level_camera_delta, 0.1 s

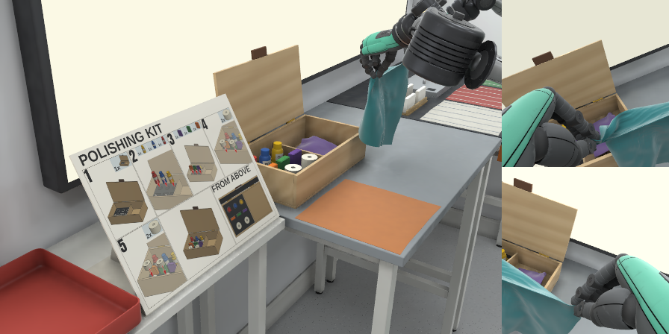R 432 360 1490, -36 91 -21, -79 -17 59, 0, tips 15 44 125, 25 51 126, 6 51 126, -10 43 56, -22 42 51. L 301 355 1310, 6 92 38, 82 17 -55, 0, tips 14 -41 124, 24 -48 125, 6 -50 126, -10 -43 56, -22 -42 51. Base. Camera 1439, 0 42 91, 100 0 0

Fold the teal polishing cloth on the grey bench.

R499498503505499498500t501512496i498492497m499493497r500500500l500500500 L498503499501502501500t502490497i499504499m500504498r500500500l500500500 B500500500
